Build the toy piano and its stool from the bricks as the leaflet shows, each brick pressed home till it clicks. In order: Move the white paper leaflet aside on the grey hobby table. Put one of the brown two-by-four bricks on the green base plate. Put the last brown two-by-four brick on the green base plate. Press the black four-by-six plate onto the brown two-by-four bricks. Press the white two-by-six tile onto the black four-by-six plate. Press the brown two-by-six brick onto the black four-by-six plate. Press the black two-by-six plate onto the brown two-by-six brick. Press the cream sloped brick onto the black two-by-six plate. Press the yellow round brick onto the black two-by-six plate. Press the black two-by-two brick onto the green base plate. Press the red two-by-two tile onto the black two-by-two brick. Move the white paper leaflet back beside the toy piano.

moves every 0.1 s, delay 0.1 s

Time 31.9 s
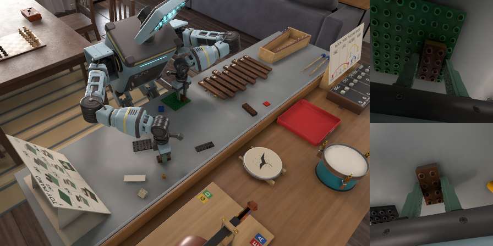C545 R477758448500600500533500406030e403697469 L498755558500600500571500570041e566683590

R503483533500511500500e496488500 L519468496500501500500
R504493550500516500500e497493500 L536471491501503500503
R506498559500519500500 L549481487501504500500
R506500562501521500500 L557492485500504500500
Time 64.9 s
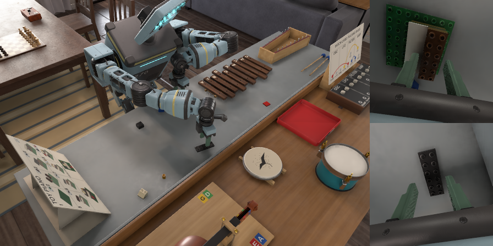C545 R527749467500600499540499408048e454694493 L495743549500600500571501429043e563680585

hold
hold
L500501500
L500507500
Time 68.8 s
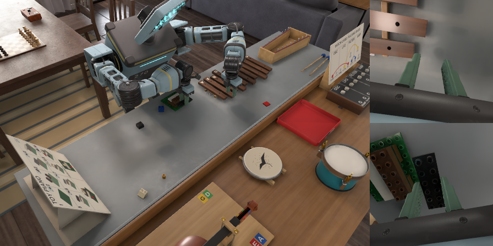C545 R500744536500600500566500425031e443688485 L573741549513599509561499421036e576684620

R491505526500496501500e511499509 L565500498502503496504
R496506512e505501504 L564499497502503496500
L563501497502503496503
L561505497502503496500
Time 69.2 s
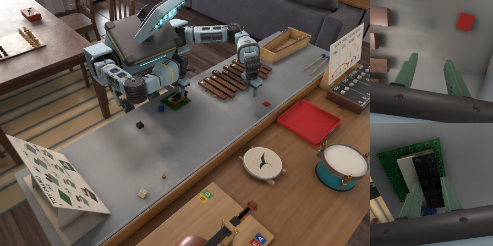C545 R496744549499600500570500429031e448686489 L601740549517598512558500418044e576684617

L556509497502503497500
L536517498501502498500
L515521497500501498500
L504515497
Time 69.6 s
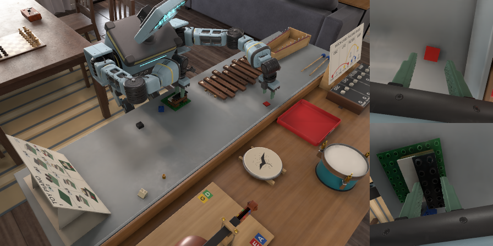C545 R496744549499600500570500429031e448687489 L623744549520597514555501416047e575688608

hold
hold
hold
hold
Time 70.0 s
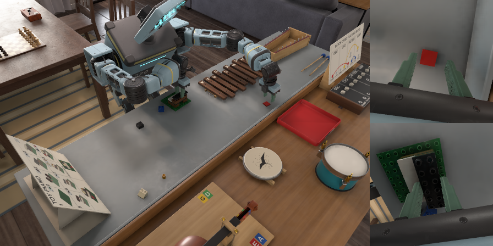C545 R496744549499600500570500429031e448687489 L624748548522597514555500416047e574690607

hold
R498502500
R497503500
R497504499
R498504499
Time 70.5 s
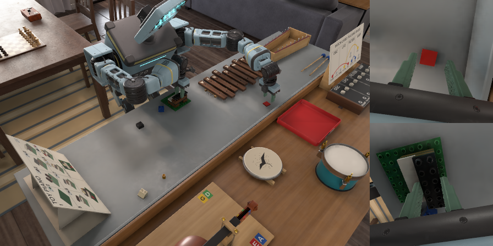C545 R495745549499600500570500429031e448687488 L624748548522597514555500416047e575690607

R498504499
R498504499
R499506499
R499508500
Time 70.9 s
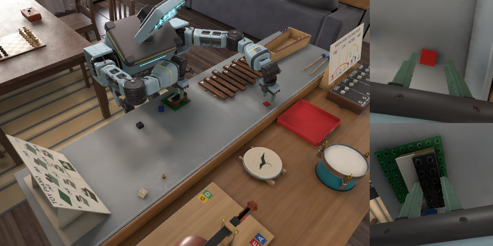C545 R494746548500600500570500429031e447688488 L624748548522597514555500416047e575690607

R499509500 L500501500
L500501500
hold
hold
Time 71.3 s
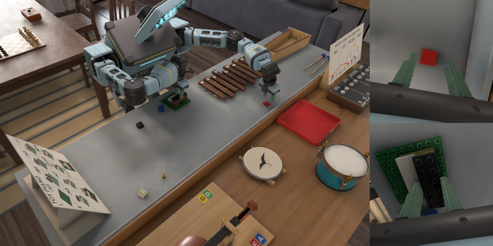C545 R494746548500600500570500429031e447688488 L624748548522597514555500416047e575690608

R499505500
R499502500500500501510
R499501500500500501508
hold
hold
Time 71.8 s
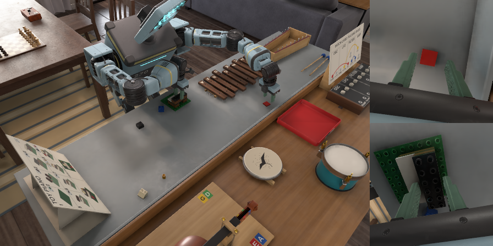C545 R494747548499600500570500429039e447688488 L624748548522597514555500416047e575690608

R500498500500500500504
R500491500
R500485500
R501489500
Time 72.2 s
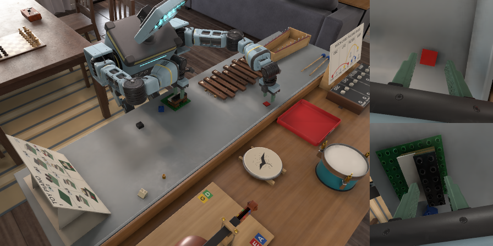C545 R494744548499600500570500429043e447687488 L624748548522597514555500416047e575690608

R501495500
R501499501
hold
hold
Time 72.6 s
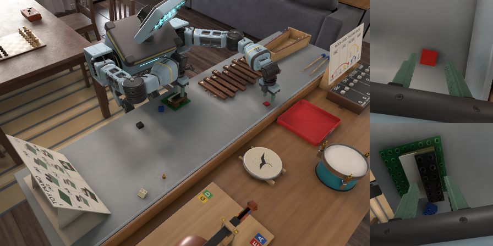C545 R495742549499600500570500429043e447686488 L624748548522597514555500416047e575690608

R499500500500500500470
hold
R500500500
hold
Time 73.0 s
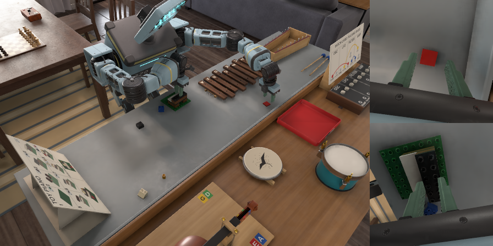C545 R494742549499600500570500429016e447686488 L624748548522597514555500416047e575690608

R500502500
R500507500
R500513500
R500515500
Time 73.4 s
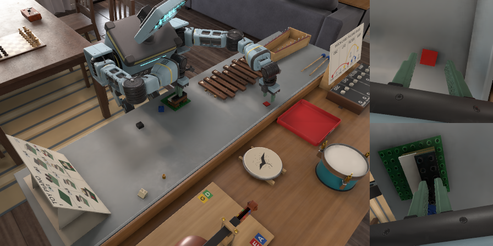C545 R494744549499600500570500429013e448686488 L624748548522597514555500416047e575690608

R500519500
R500520500
hold
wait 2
R500509500
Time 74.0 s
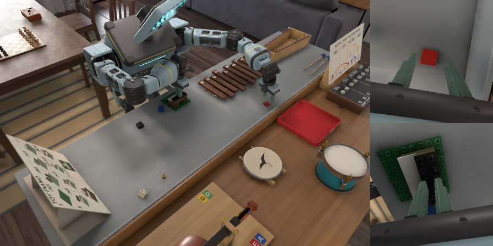C545 R494745549500600500570500429013e448687488 L624748548522597514555500416047e575690608

R499501499
R498492494
R496484485500499500504
R492487467499498501500
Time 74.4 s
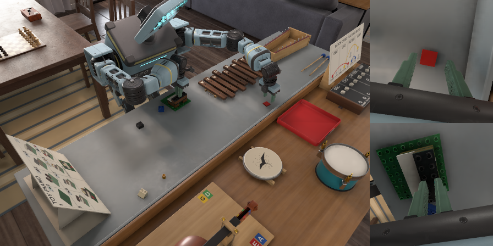C545 R494742547499600500570500429013e447687487 L624748548522597514555500416047e575690608

R487497450498498502503
R485502440497498502500
R485503438497498501503
R485503439497498502500e458501481
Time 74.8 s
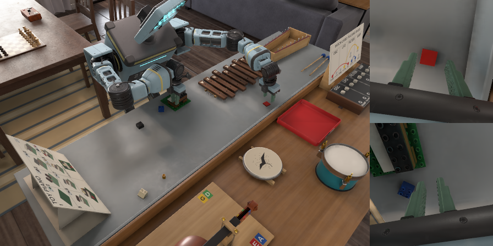C545 R488741526497600497572500431022e434686479 L624748548522597514555500416047e575690608

R485503439497498502503e460499485
R485502440497497502500
R485503439497497502503
R485504439497498502500
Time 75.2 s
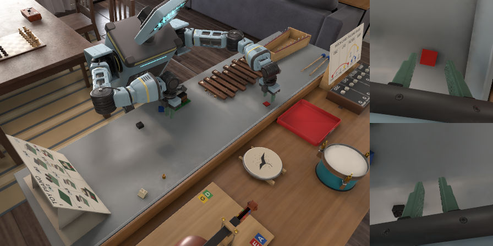C545 R482742499495600493575499434028e416687472 L624748548522597514555500416047e575690608

R485503439497498502503
R485503440497498502500
R485503439497498502504e480499498
R485503439497497502500
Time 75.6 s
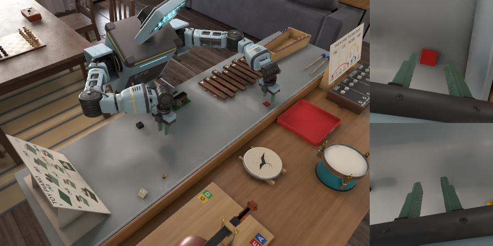C545 R475744473492599490577500436035e404689470 L624748548522597514555500416047e575690608

R485502440497497502503
R484503440497498502500
R485503440497498502500
R486503439497498502500
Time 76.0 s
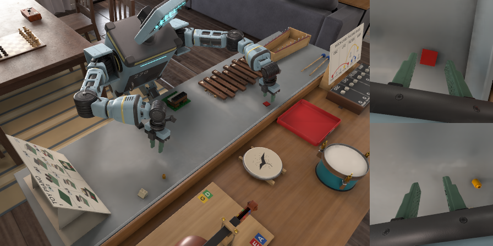C545 R468745447489598486579500439038e399689469 L624748548522597514555500416047e575690608

R486503440498497501506
R486503439498497501500
R486503440497498502500
R488503447497498502500
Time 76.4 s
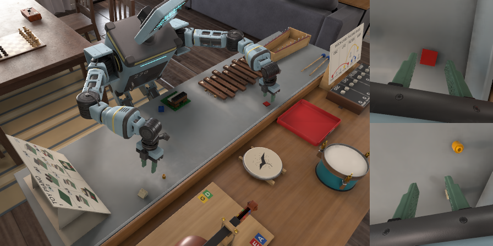C545 R462746421488598483581500442044e401691469 L624748548522597514555500416047e575690608

R490503451497498502503
R492505461497498501500
R495508475
R498507487499499500500
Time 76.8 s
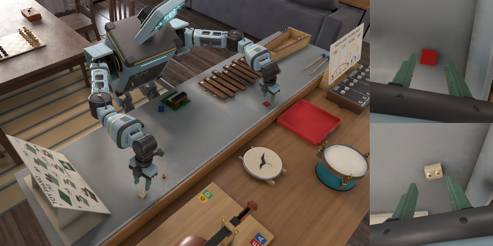C545 R457748402486597480583500444047e412693471 L624748548522597514555500416047e575690608

R501503495
hold
hold
R500502500
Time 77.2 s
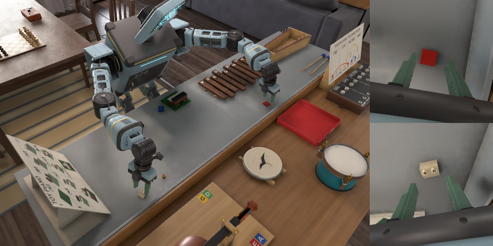C545 R456749400486597479583500444047e416694471 L624748548522597514555500416047e575690608

R500510499
R500519499
R500520499
R500515500
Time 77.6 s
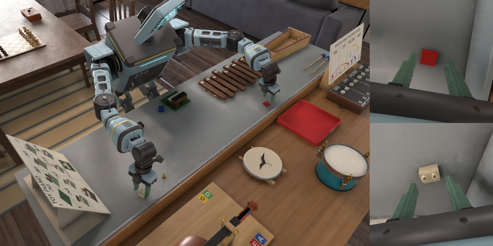C545 R456754399486597479583500444047e416696471 L624748548522597514555500416047e575690608

R500509500
R500503500
hold
R500499500500500500460
R500500500500500500460
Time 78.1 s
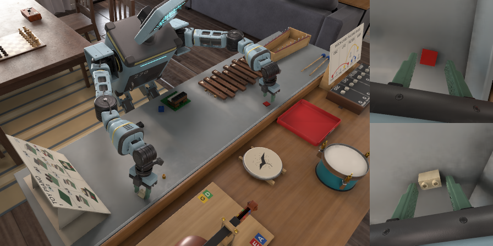C545 R456757399486597479583500444047e417699472 L624748548522597514555500416047e575690608

R500500500500500500460
R500500500500500500468
hold
hold
R501489506500502500500
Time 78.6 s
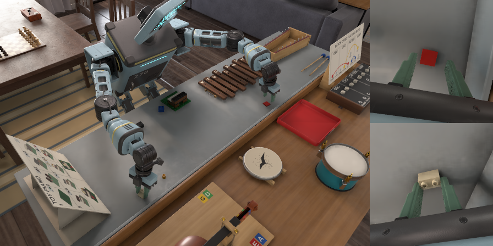C545 R456757399486597479583500444030e417698472 L624748548522597514555500416047e575690608

R504480513500504500500
R508481527501509498500
R510490541502514497500
R512494551502518497500e477491496
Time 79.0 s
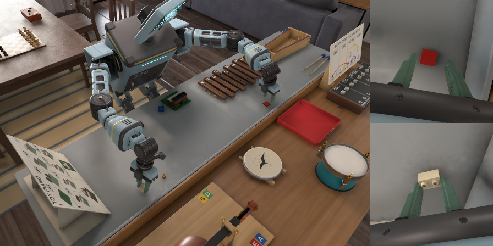C545 R458751405486597480579499439030e411695470 L624748548522597514555500416047e575690608

R514495558502520497500
R516494562502521498500
R516494561503521498500
R516494561503521498500
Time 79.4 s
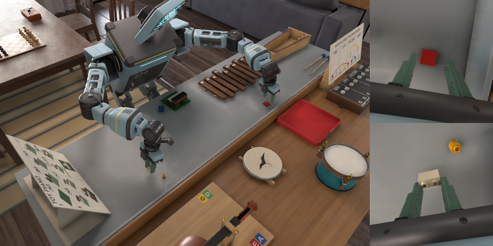C545 R464749429485598486559497419030e403692469 L624748548522597514555500416047e575690608

R516494561503521498500
R516494562502521498500
R516495562502522499500e511497501
R517495562503522500500e516495502 Le499497501
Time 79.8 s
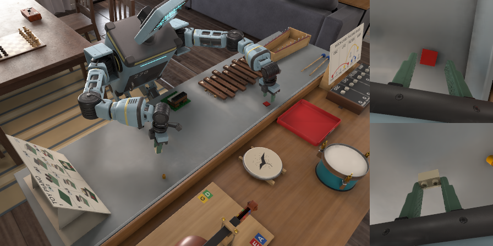C545 R471746455485599493532498405030e403691469 L624748548522597514555500416047e575690608

R517494562503521500500e519496503
R517494562502521500500e521495504
R515496562502522501500e525498505
R516494562502522501500e526498506
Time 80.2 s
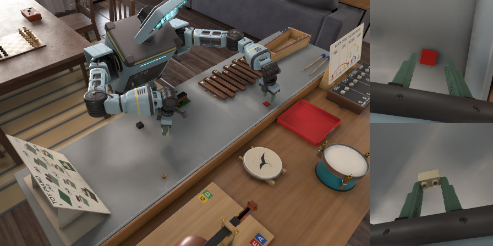C545 R478744482484599500500500400030e410689470 L624748548522597514555500416047e575689608

R516494561502521501500e529497508
R516494561502521502500e531496510
R516494561502521502500e532495512
R516494561502521502500
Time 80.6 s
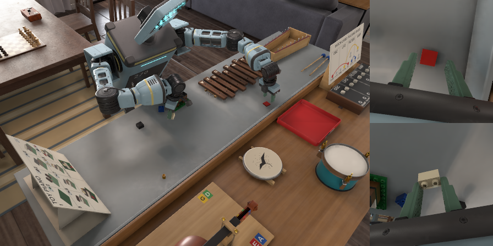C545 R484741508483598507469502405030e423688474 L624748548522597514555500416047e575690608

R516494561502521503500
R515494559502521503500
R515494558501520503500
R511499546501516503500
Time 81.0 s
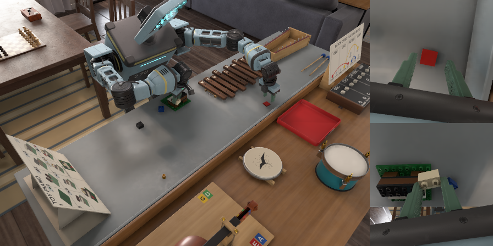C545 R491739534482597515442502419030e438686481 L624748548522597514555500416047e575690608

R507505529501510502500
R504506513501506501500
R502503504
hold
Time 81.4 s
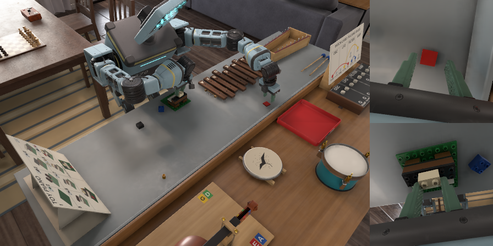C545 R495740548482597518429500430030e447685487 L624748548522597514555500416047e575690608

hold
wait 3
R499503501
R498505503
R497505503
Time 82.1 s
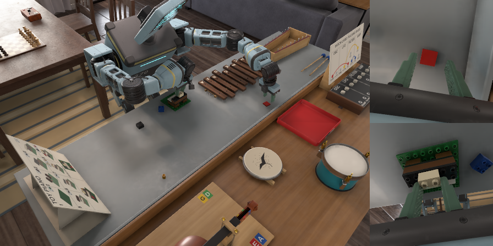C545 R495741548482597519428500430030e447686487 L624748548522597514555500416047e575690608

R498504502
R499504502
R499504502
R498508502
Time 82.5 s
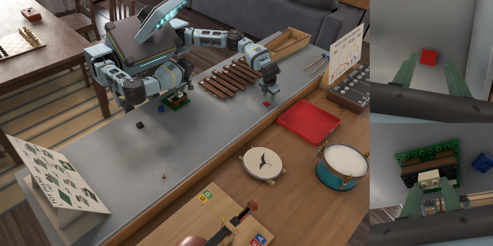C545 R494742549482597519428500430030e447687487 L624748548522597514555500416047e575690608

R498511501
R499510501
R499509501
hold
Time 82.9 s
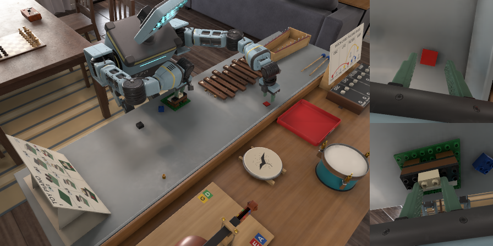C545 R494743550482597518428500430030e447687487 L624748548522597514555500416047e575690608

hold
R499505501
R500502500501500500510
R500501500
hold
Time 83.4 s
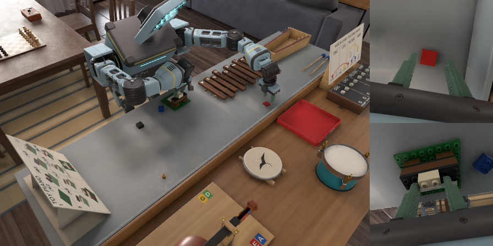C545 R494744550482597519428500430040e447687487 L624748548522597514555500416047e575690608

hold
R500497500
R500487497500498499500
R499477489500496499500
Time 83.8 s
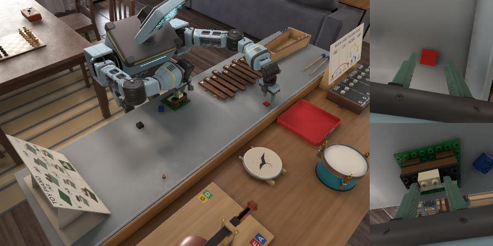C545 R494742550482597519429501430040e447687487 L624748548522597514555500416047e575690608

R496480469500490497500
R493490449500483495497
R492500438501479494500
R492504435501478494500e463507479
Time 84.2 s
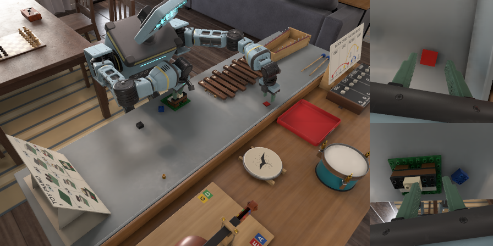C545 R492736534485597516443505418037e439685482 L624748548522597514555500416047e575690608

R492505434500477494500e463504482
R492504435499477494500e468506486
R492504435499477494500e469508488
R492505436499477495497e474508491
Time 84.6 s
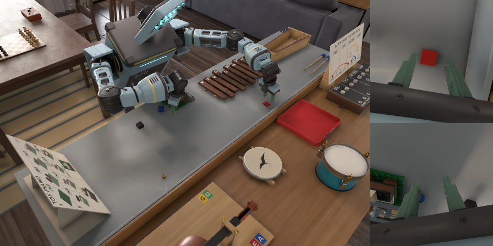C545 R488738506488599513474509404037e424688474 L624748548522597514555500416047e575690608

R492505436499477495500e476506493
R492505435499477495500e480503495
R492505435498477495500
R492505435498476495500
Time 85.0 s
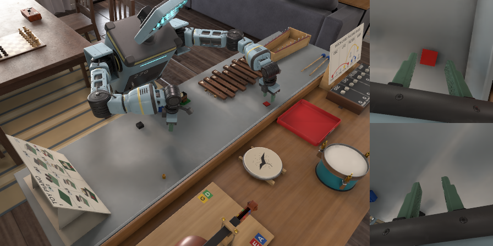C545 R485740478492599509508510401034e413691471 L624748548522597514555500416047e575689608

R492506435498476496500
R493505436497477496500
R493504436497477496500
R493505436497477496497
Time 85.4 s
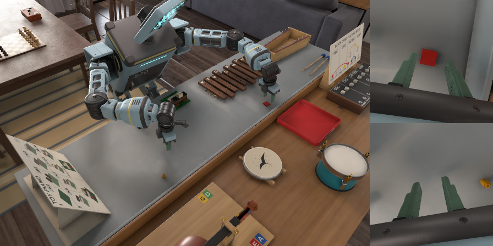C545 R481742450496600504541506409034e410692470 L624748548522597514555500416047e574689608

R493506439497478497500
R494508444497479497500
R497514463498485498500
R500519482499493499500
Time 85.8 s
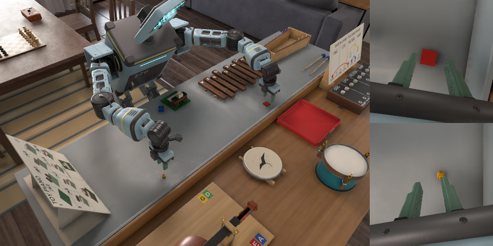C545 R477745425500600501567501426031e416693471 L624748548522597514555500416047e574689608

R502514494
R501506499499499500500
hold
hold
